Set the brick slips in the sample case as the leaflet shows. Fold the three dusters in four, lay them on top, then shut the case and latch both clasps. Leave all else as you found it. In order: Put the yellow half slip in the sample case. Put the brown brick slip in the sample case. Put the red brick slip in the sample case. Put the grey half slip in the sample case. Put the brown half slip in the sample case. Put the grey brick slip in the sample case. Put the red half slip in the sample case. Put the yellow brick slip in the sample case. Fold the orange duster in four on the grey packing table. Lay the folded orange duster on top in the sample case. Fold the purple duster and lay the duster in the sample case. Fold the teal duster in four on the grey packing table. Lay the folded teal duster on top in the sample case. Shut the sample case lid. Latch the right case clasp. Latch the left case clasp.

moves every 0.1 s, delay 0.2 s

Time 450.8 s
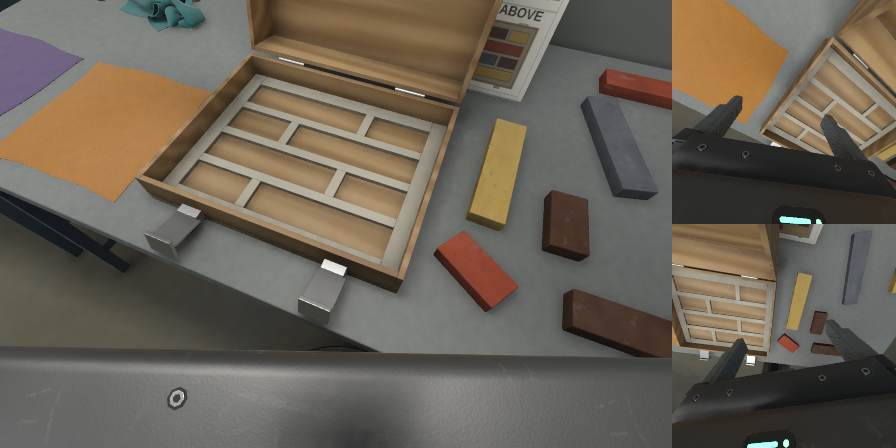C561 R552520340500600500600500499110e571463278 L439551360500600500600500499110e415481301 E501560

hold
E490492
E465473
E432449
E405429
E395421
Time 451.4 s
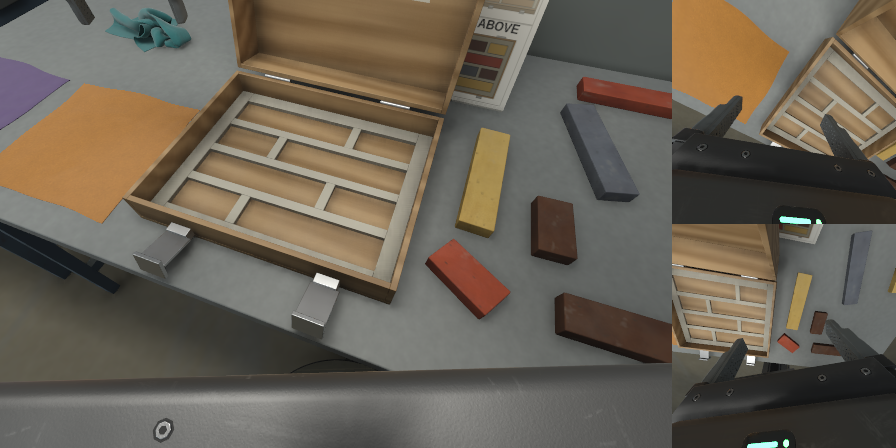C557 R543522342500600500600500507110e567464282 L430552354500600500600500507110e410483293 E497557

E407430
E436452
hold
hold
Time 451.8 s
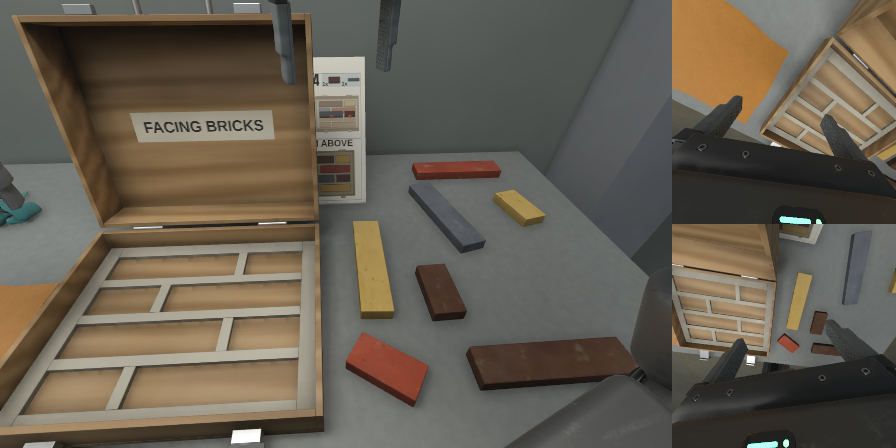C541 R499528347500600500590500543110e543471299 L389558317500600500590500543110e393489253 E475541

hold
hold
hold
hold
E501500
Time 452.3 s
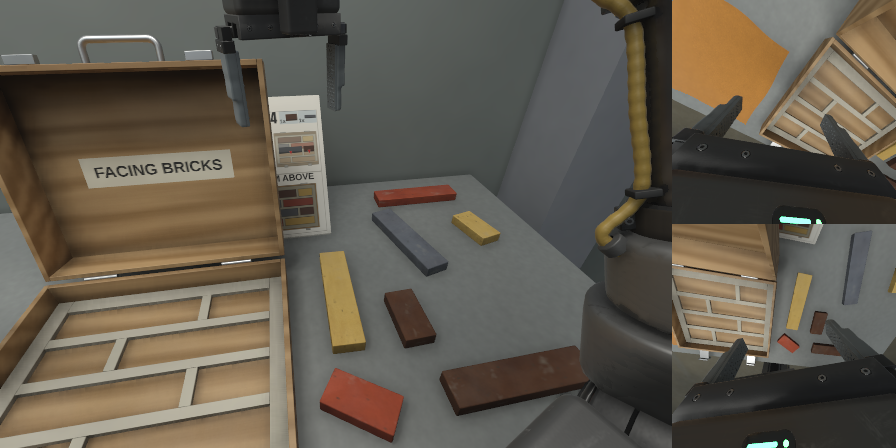C536 R485530345500600500585500553110e534473303 L379560302500600500585500553110e390491239 E468535

E512501
E536503
E569505
E602507
E628509
E643510
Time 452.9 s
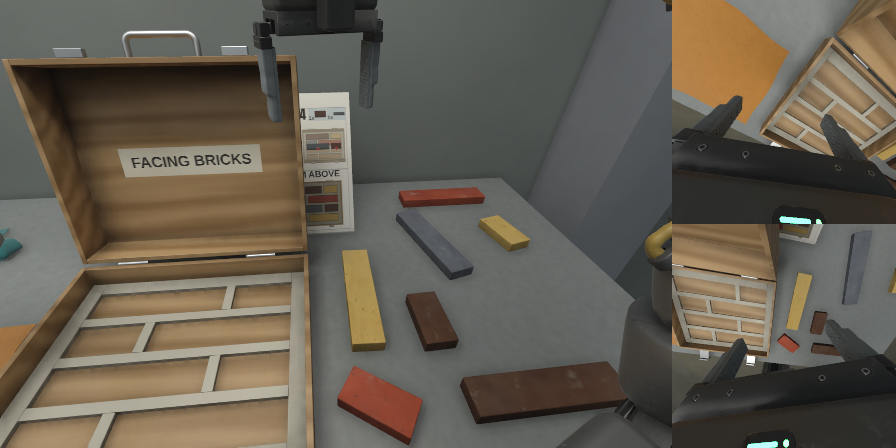C537 R500530346500600500591500542110e544472298 L389560317500600500591500542110e393491253 E475536

E646510
E637509
E617508
E586506
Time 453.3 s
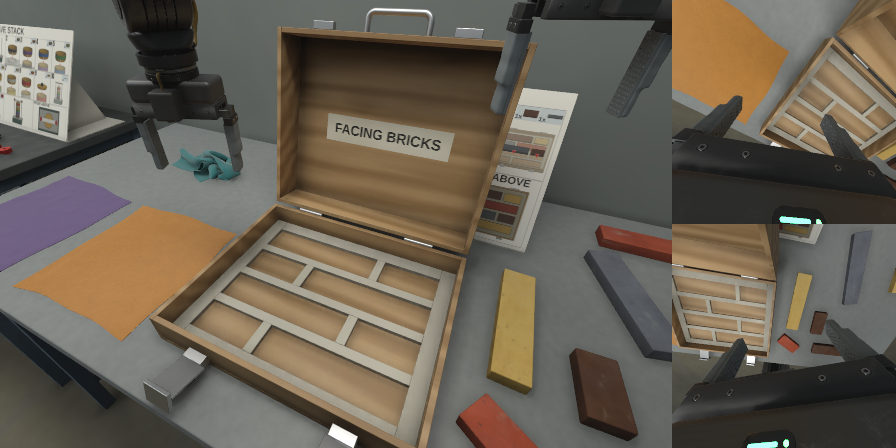C539 R565529327500600500599500486110e576471263 L456559362500600500599500486110e425490307 E508538

E550504
hold
hold
hold
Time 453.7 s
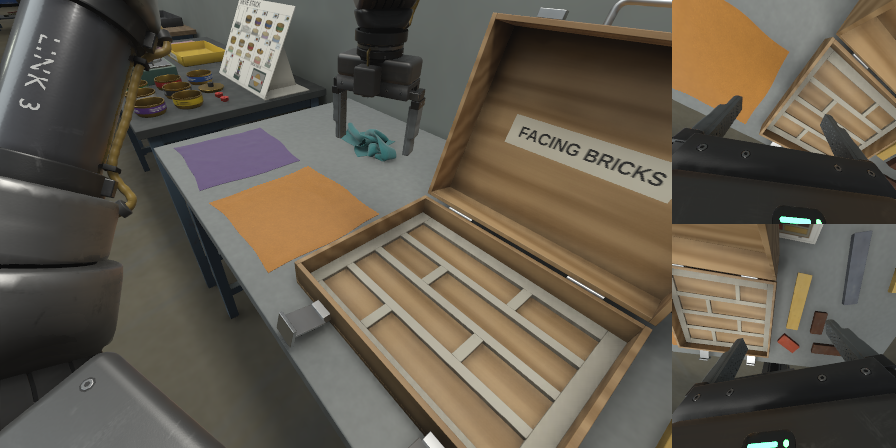C541 R601528291500600500585500447110e585471229 L517558368500600500585500447110e465489331 E533540

hold
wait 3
R500498500 L500498500
R500494500e500495500 L500494500e500495500
R500490500e501490499 L500490500e500490500
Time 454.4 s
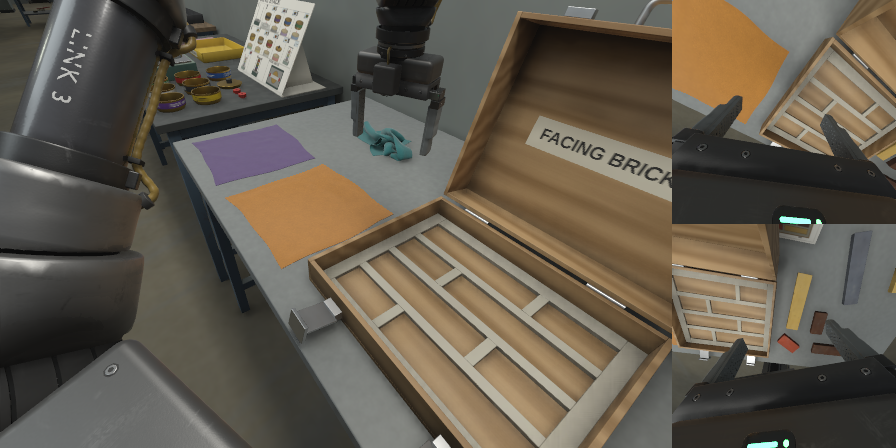C541 R603528288500600500583500444110e585471226 L520558368500600500583500444110e467489332 E534540

R500487499e502486499 L500487500e499486501
R500484499e501484500 L500485499e499484501
R500480500e501480500 L500481500e499480500
R500477500e499478500 L500477500e500477500
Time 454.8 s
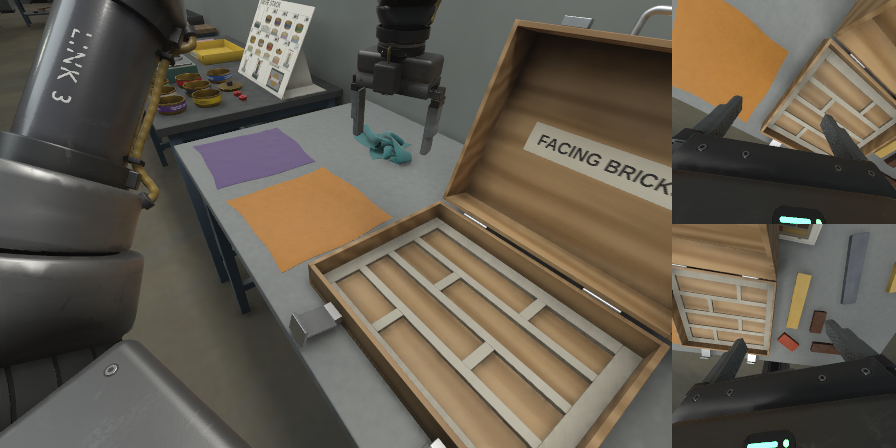C541 R603528288500600500583500444110e584471226 L520558368500600500583500444110e468489332 E534540

R499474500e496477501 L500473500e501476498
R499473500e493477502 L500472499e502476497
R500474500e494477502 L499474500e501477498
R500478500e498478501 L499478500e500478500
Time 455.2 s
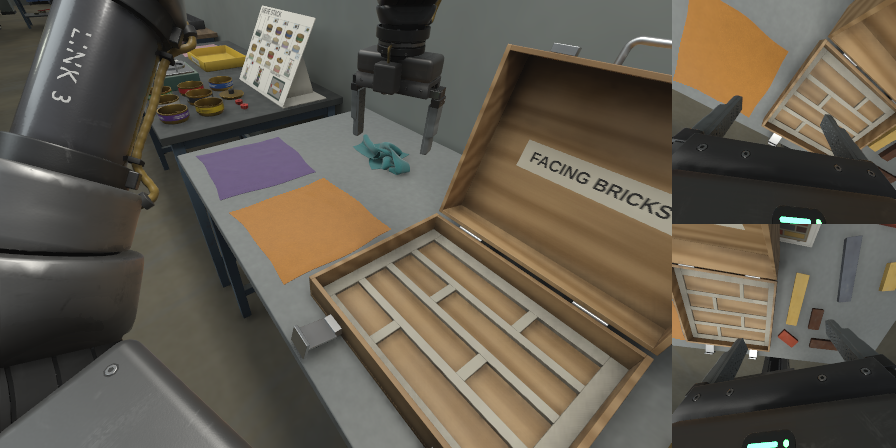C541 R603527288500600500583500444110e584470226 L521558368500600500583500444110e468489331 E534540

R500478500e501478500 L500479500e500478500
R500479500e502478500 L500479500e500478500
R501478499e501478500 L500477500e500478500
R500478499e499478500 L500477500e500478500
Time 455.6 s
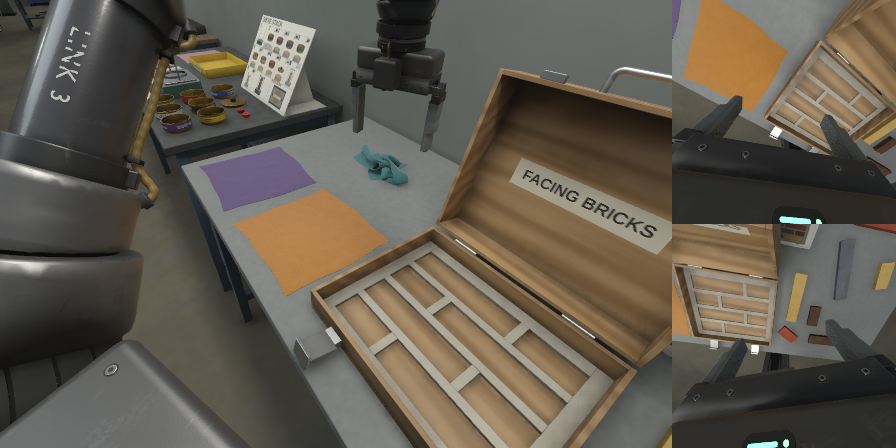C541 R603526288500600500583500444110e582470227 L520557368500600500583500444110e468488331 E534540

R500478500e500478500 L500478500e500479500
R499477500e499478500 L500478500e500478500
R500478500e501478500 L500478500e500478500
R500478500e499478500 L500477500e500478500
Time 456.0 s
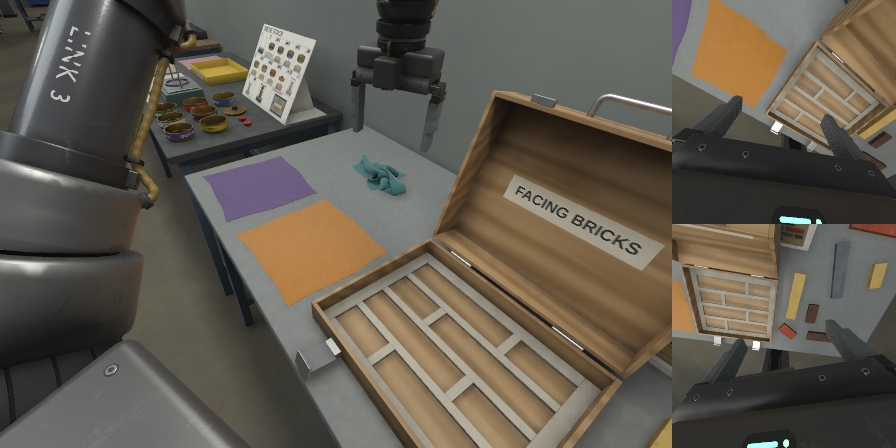C541 R603526288500600500583500444110e582470227 L520557368500600500583500444110e468488331 E534540

R500478500e500478500 L500478499e500478500
R500478500e501478500 L500479499e500478500
R500477500e500478500 L500477500e500477500
R500478500e500478500 L500477500e500478500
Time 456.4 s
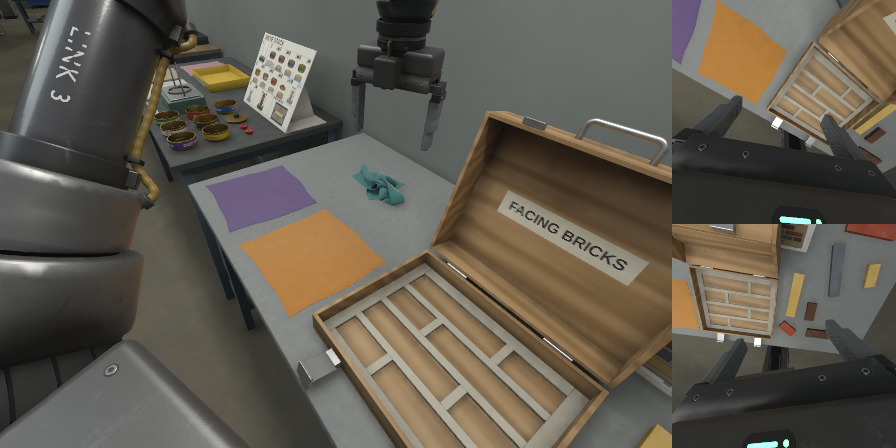C541 R603526288500600500583500444110e582470227 L520556368500600500583500444110e468488331 E534540

R500479500e501479500 L500479500e500479500
R500479499e501479499 L500480500e500479501
R500479500e501478499 L500479500e500479501
R500477500e499478500 L500478500e500478500
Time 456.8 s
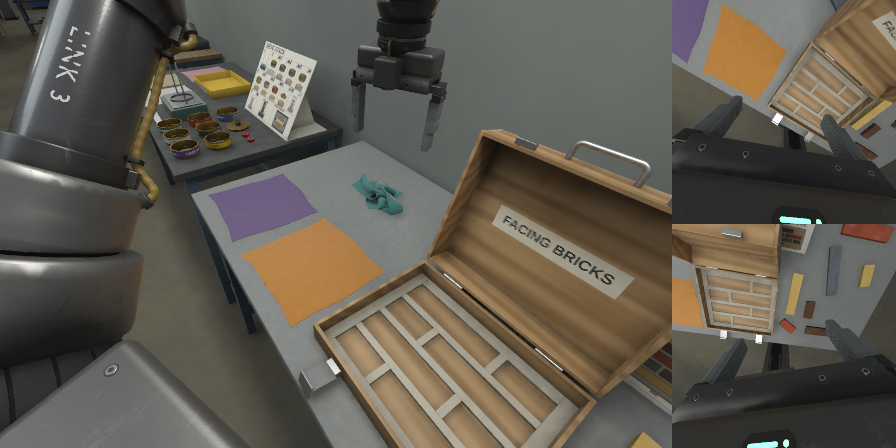C541 R603526288500600500583500444110e582469227 L520556368500600500583500444110e468487331 E534540

R500478500e500478500 L500478500e500478500
R500477500e500478500 L500477500e500477500
R500477499e500478500 L500477499e500477500
R500479499e501478500 L500478500e499478500
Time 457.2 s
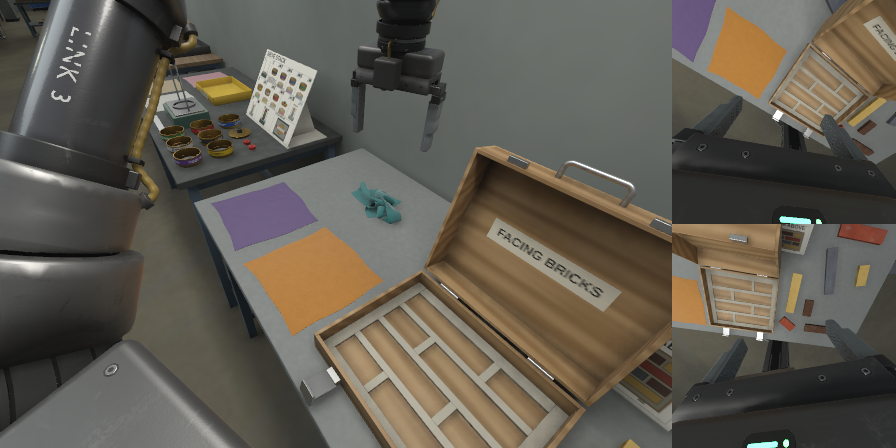C541 R603526288500600500583500444110e582470227 L520557368500600500583500444110e468488331 E534540

R500479500e501478499 L500479500e500478500
R500477500e499478500 L500477500e500478500
R500477500e499478501 L500477499e500478500
R499479500e501479500 L500479500e499479501
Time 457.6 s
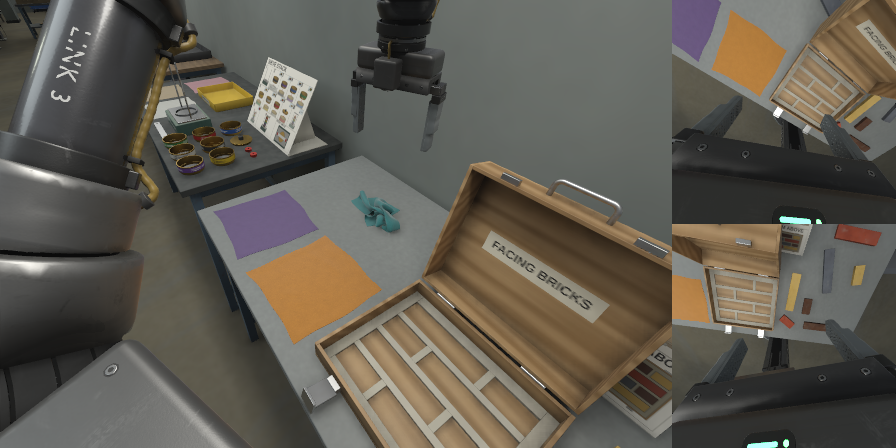C541 R603526288500600500583500444110e582470227 L520557368500600500583500444110e468488331 E534540

R500479500e502478499 L499479500e499479501
R500478500e500478500 L500478500e500478500
R500478500e500478500 L500478500e500478499
R500478499e500478500 L500478500e500478499
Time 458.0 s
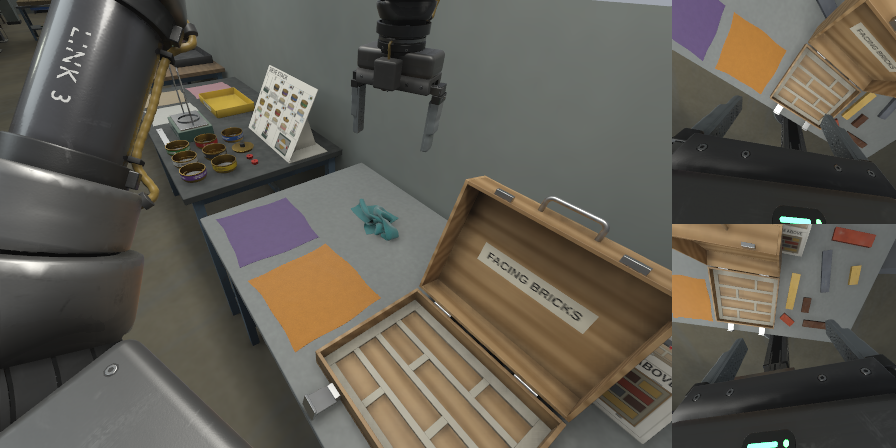C541 R603526288500600500583500444110e582470227 L520557368500600500583500444110e468488331 E534540

R500478499e500478500 L500478499e500478500
R500480500e502479499 L500480499e499479501
R500483500e506480498 L500483500e498480503
R500487500e508483497 L500487500e498484503
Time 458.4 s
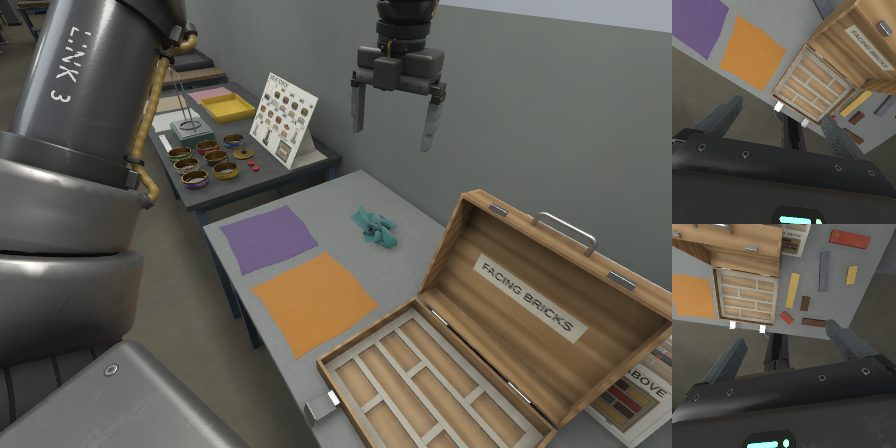C541 R603526288500600500583500444110e582470227 L520557368500600500583500444110e468488331 E534540

R500490500e504488499 L500490500e499489502
R500494500e501494500 L500494500e500494501
hold
hold
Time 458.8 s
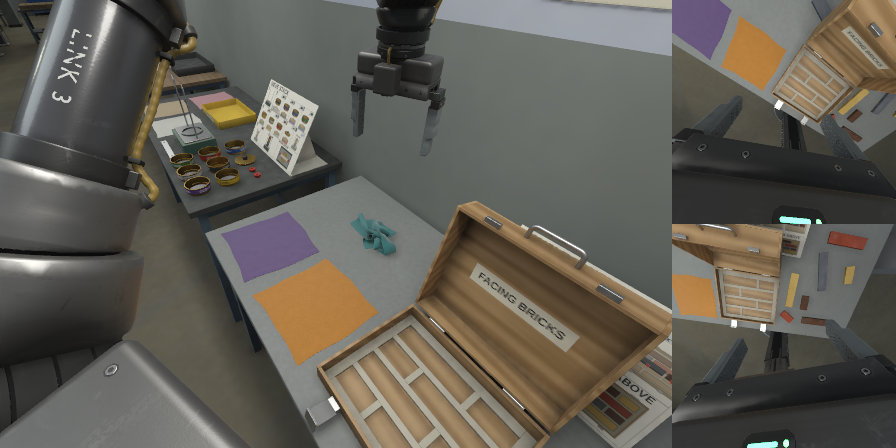C541 R603528288500600500583500444110e585471226 L520559368500600500583500444110e467489332 E534540

hold
E490502
E468506
E436513
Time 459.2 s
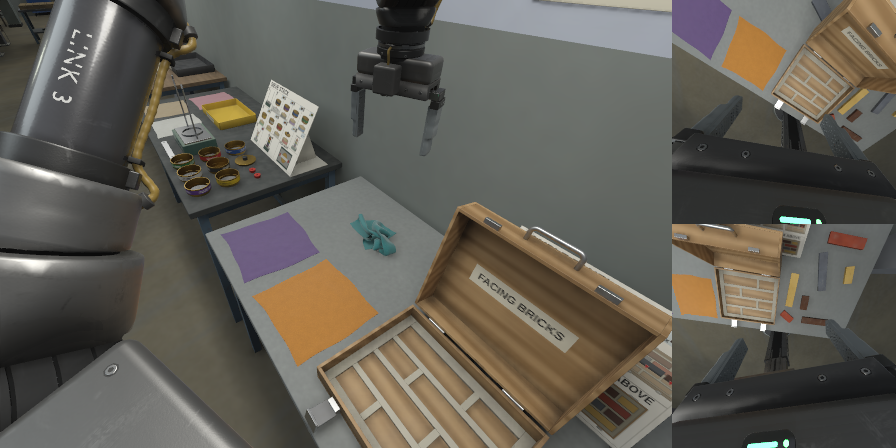C541 R603528288500600500583500444110e585471226 L520559368500600500583500444110e467489332 E534540

E403519
E375525
E357529
E349530
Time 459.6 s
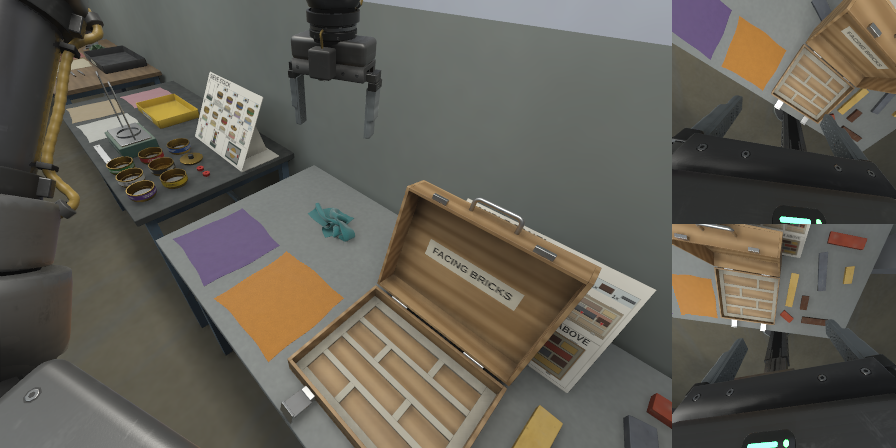C543 R587527310500600500593500464110e583470245 L489557369500600500593500464110e445488323 E522543

E353529
E368526
E393521
E426515
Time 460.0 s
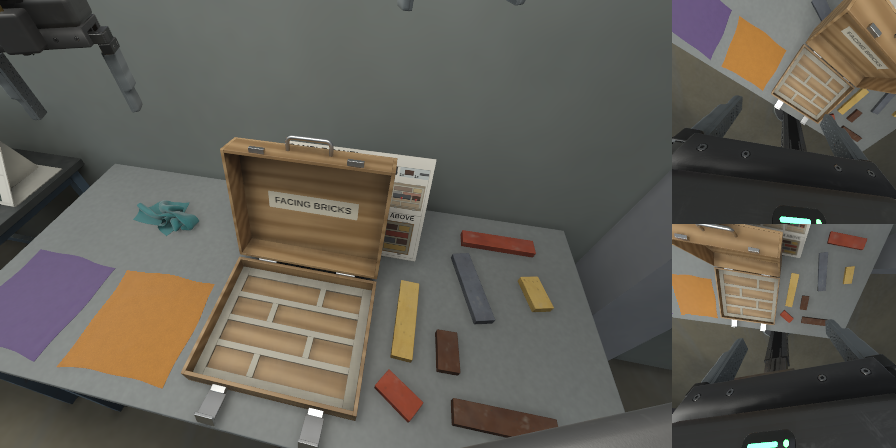C550 R522524347500600500597500525110e556467292 L408555337500600500597500525110e399485274 E486550

hold
hold
hold
hold
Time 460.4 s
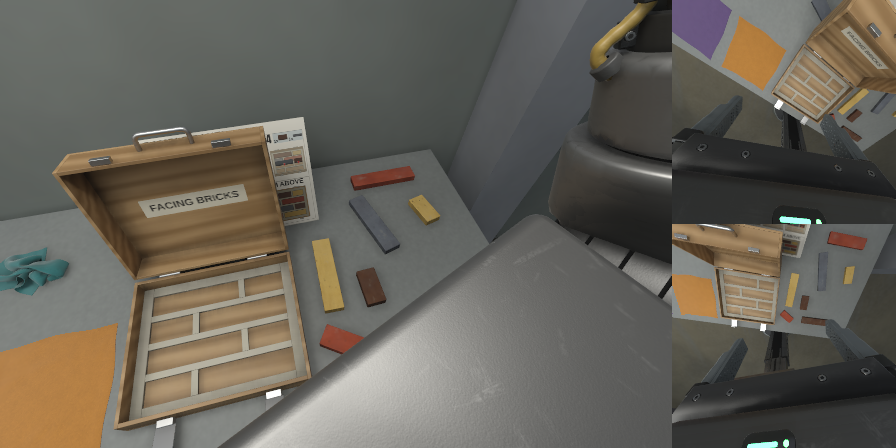C555 R476523347500600500580500560110e528465309 L373553296500600500580500560110e390484234 E464554

hold
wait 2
R505504502
R511509504e518499507
R518515508500501500500e527501513
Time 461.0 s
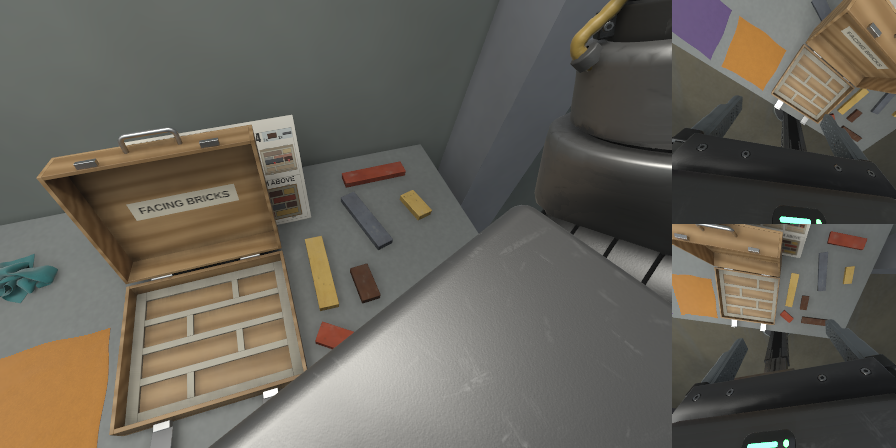C555 R473522347500600500579500561110e527465310 L372553294500600500579500561110e390483232 E463554

R524519510500501500497e531504519
R531526513500501500500e537509526
R534531515500501500497e541512528
R535534516e540515527
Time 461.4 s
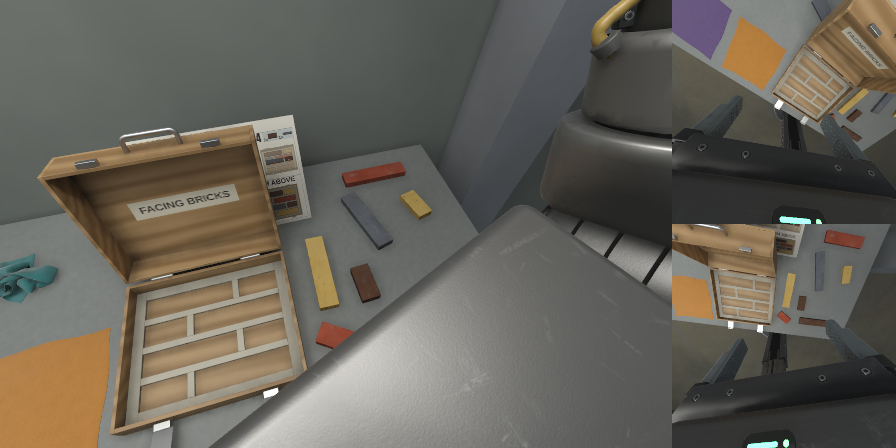C555 R480528350500600500580500560108e536466316 L372553294500600500579500561110e390484232 E463554

R535535516500502500500e538517525
R534535516
R533535516500502500496e534525527
R533536515e533527527
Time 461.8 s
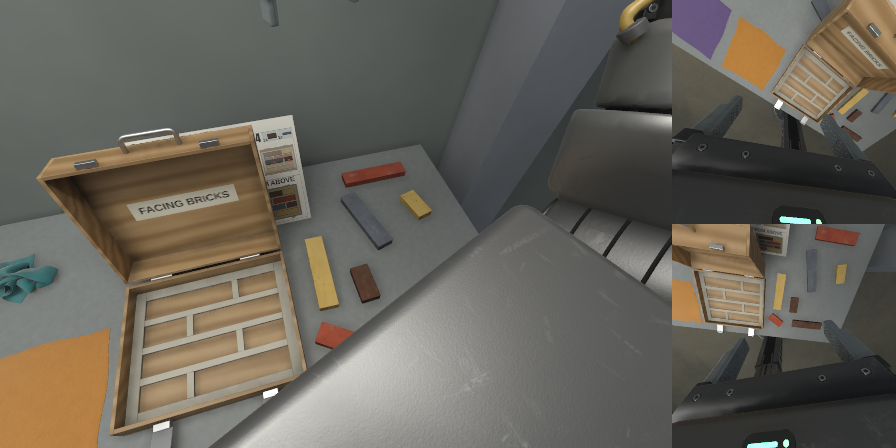C555 R494542356500600500581500559105e552472327 L372553294500600500579500561110e389483232 E463554

R532537516500501500500e531526522
R532538516500501500500e528523517
R531539516500502500496
R529538515e525529518
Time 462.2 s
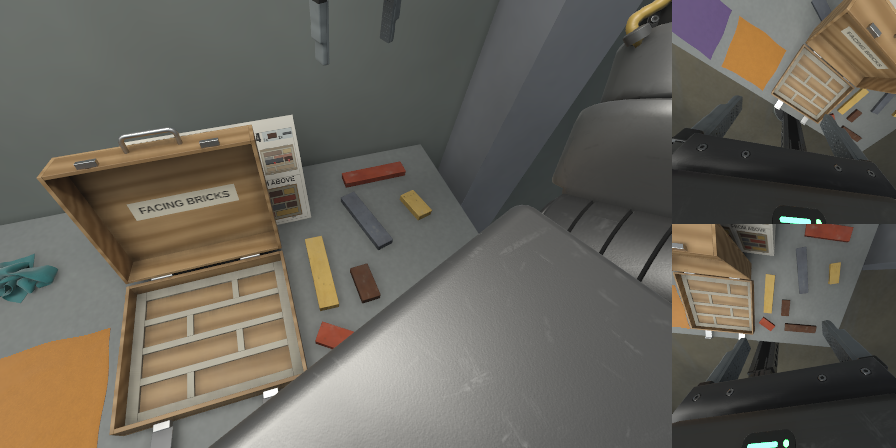C555 R507557363500600500582500558101e565482337 L372553294500600500579500561110e390483232 E463554

R528539515e524534519
R528540516500501500500
R527541517500502500496
R526541516
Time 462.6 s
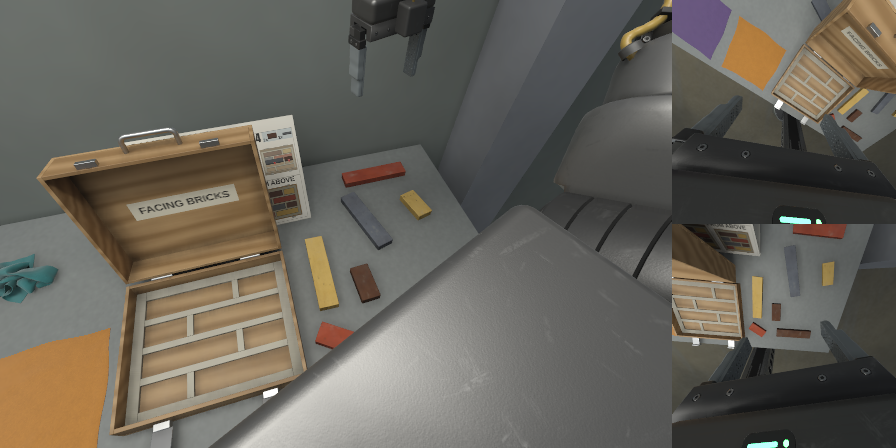C555 R519573370500600500583500556097e576494345 L372553294500600500579500561110e390483232 E463554

R525542515
R524542515501501500500
R523542515501501500496e516537511
R523544515501502500500e515539510
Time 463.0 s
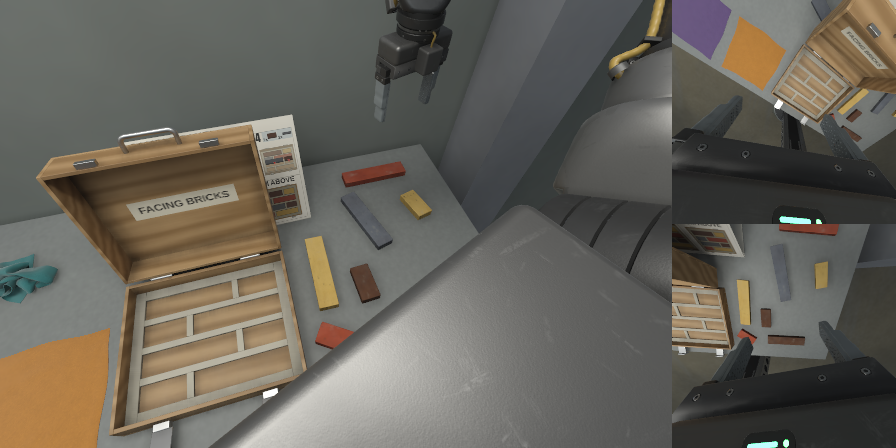C555 R530590376500600499584501555093e584506349 L372553294500600500579500561110e389483232 E463554

R522545516e512539509
R521545516e511538507
R519544515500501500496e509536506
R518545514e506534505
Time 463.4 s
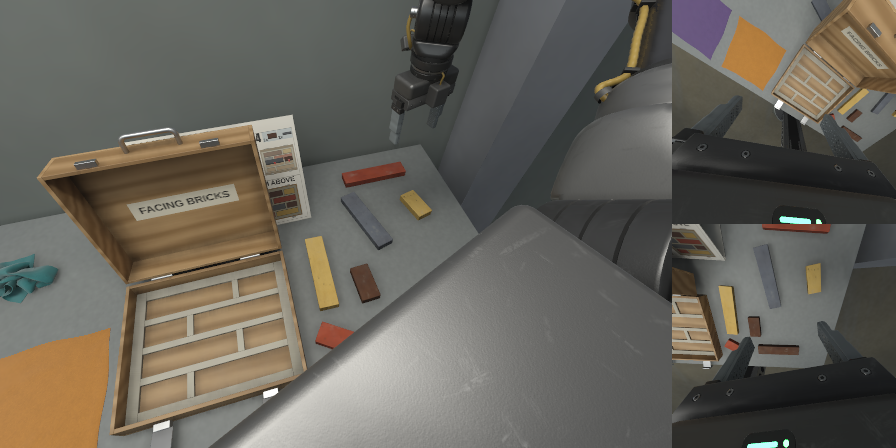C555 R539608383500600500585500553089e590522354 L372553294500600500579500561110e389483232 E463554

R517546515501501500500e505534504
R516545515501501500500e502532504
R516546516501501500495e500531504
R515546516e497530504
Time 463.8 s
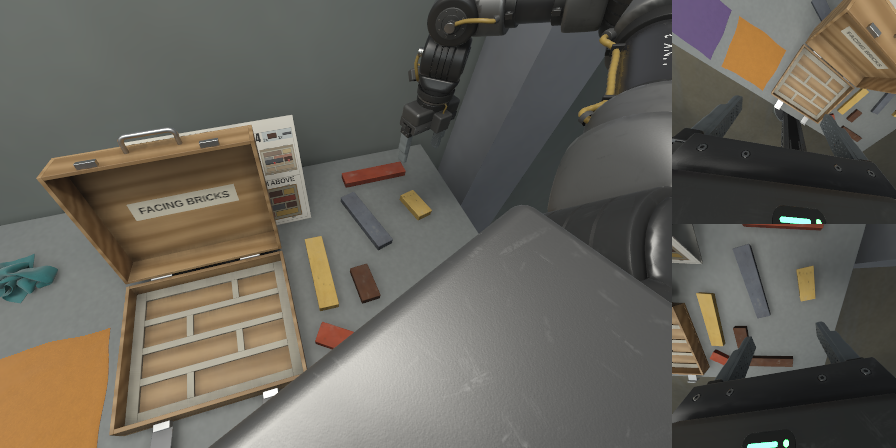C555 R546625388500600499585500552085e592536356 L372553294500600500579500561110e389484232 E463554

R514548515501501500500
R512547515
R510546514500501501497
R508542513
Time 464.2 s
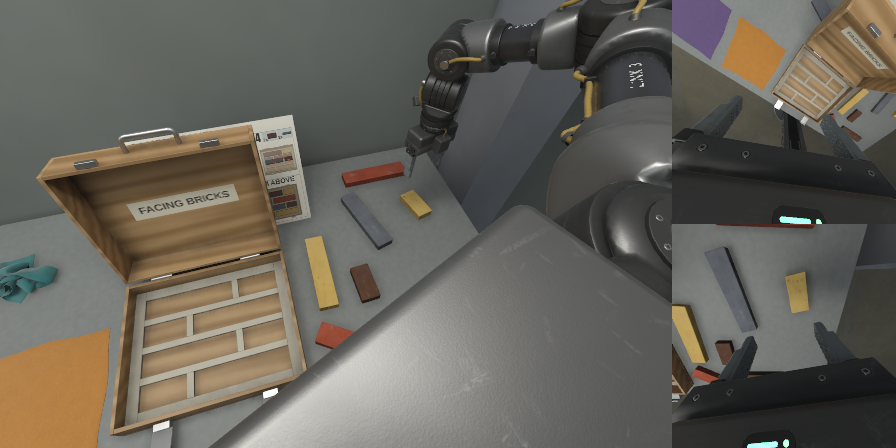C555 R554647396501600500586500551080e591548358 L372553294500600500579500561110e389483232 E463554

R507537512
R505532510501501500500
R503526508
R502519505
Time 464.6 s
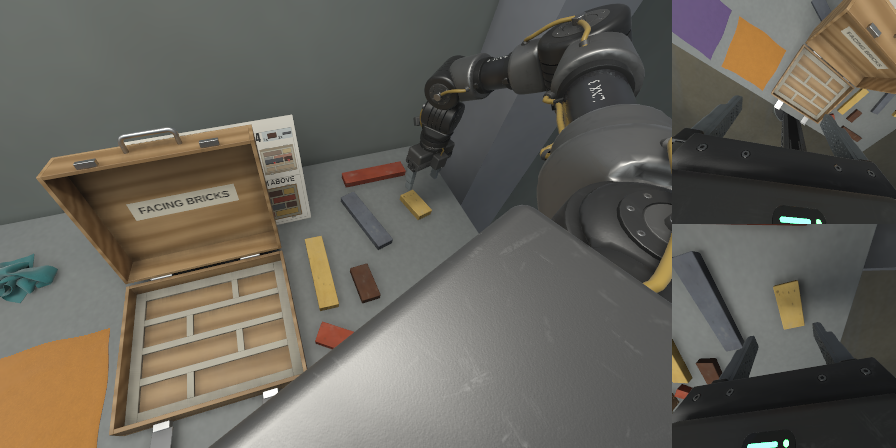C555 R558664401500600499587500550077e585557360 L372553294500600500579500561110e390483232 E463554

R502513504501500500497
R501507502501500500497
hold
hold
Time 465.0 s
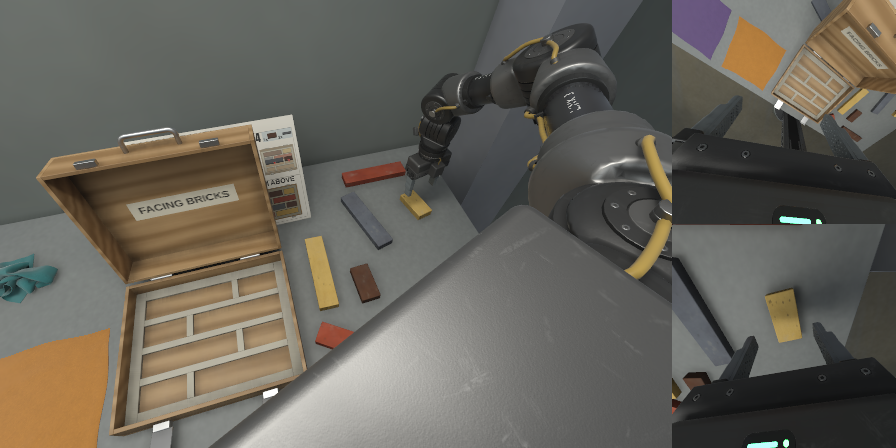C555 R560673404500600500587500549077e580563361 L372553294500600500579500561110e390483232 E463554

hold
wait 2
R500507500
R500515500499500500495
R500525499
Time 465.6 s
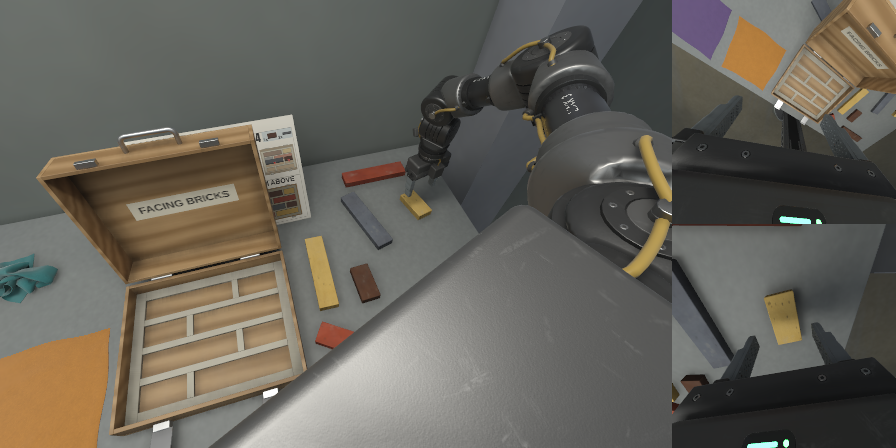C555 R559674404500600500587500549074e580563361 L372553294500600500579500561110e390483232 E463554

R500530500500500501492
R500530499
R500525500500500500500
R500519499
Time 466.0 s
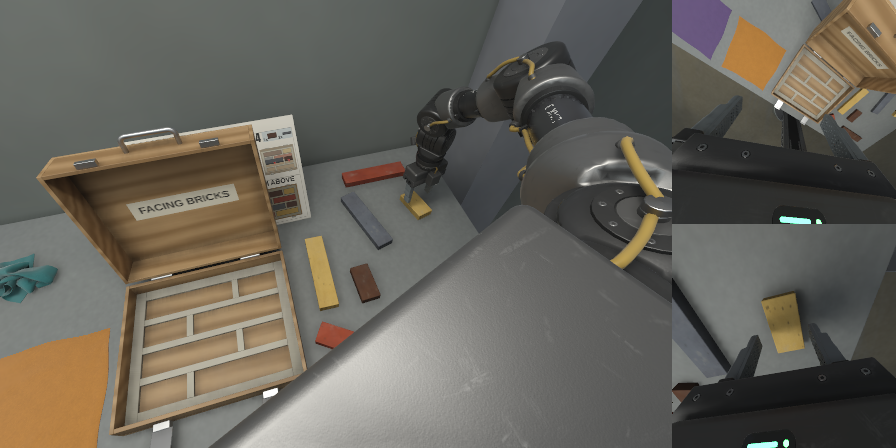C555 R559681404500600499587500549066e576570362 L372553294500600500579500561110e390483232 E463554

R500513499
R500507500
hold
R500500500
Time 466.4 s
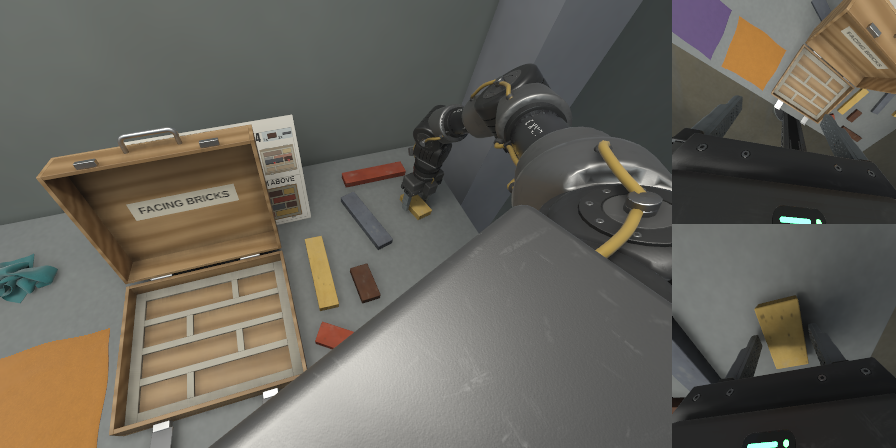C555 R560692404500600499587501549066e572577361 L372553294500600500579500561110e390483232 E463554

hold
hold
R500499500500500500460
R500500500500500500460
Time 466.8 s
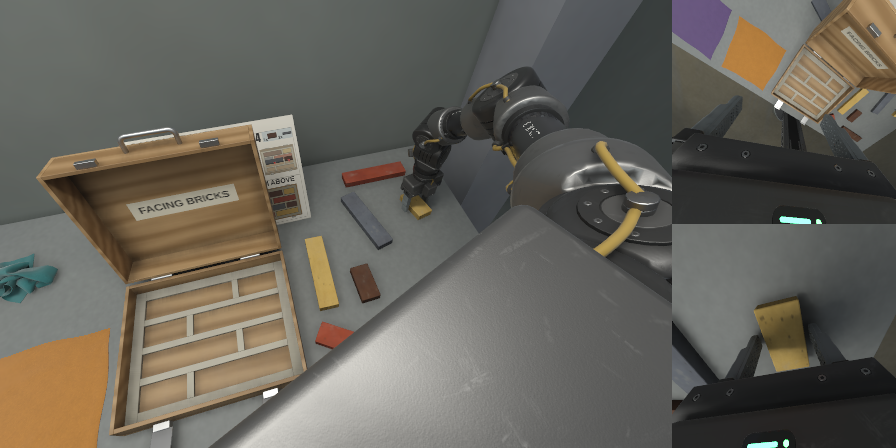C555 R559692404500600499587501549066e571578361 L372553294500600500579500561110e390483232 E463554

R500500500500500500460
R500500499500500500460
R500500499500500500490
R500500500500500500490
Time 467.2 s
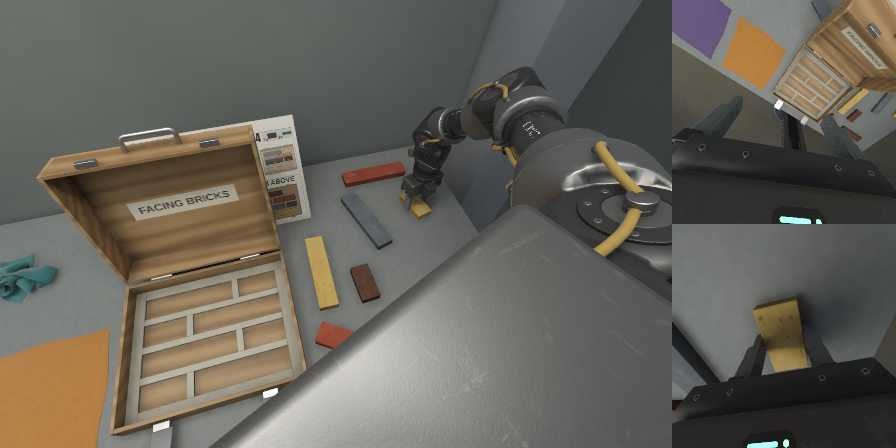C555 R559692404500600499587500549049e571578361 L372553294500600500579500561110e390483232 E463554

R500500500500500500490
hold
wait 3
R499493500
R499485499
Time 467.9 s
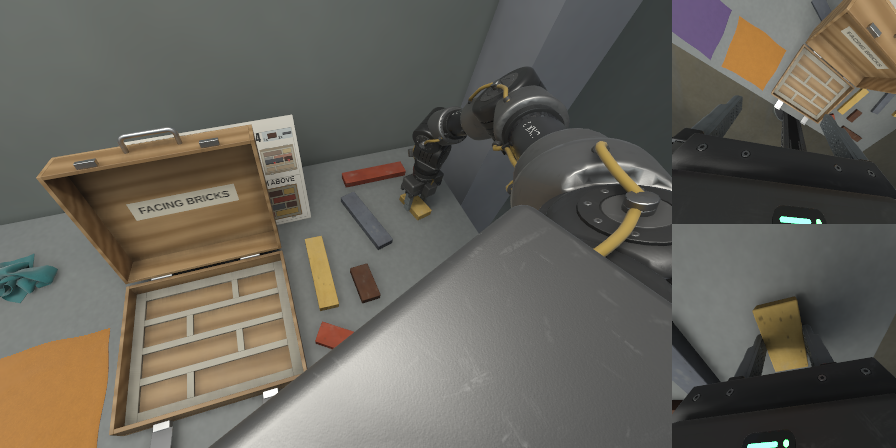C555 R560692404500600499587500549049e571578361 L372553294500600500579500561110e390483232 E463554

R498474498
R495467495501498500500
R487464487501495500500
R478466478500492500500
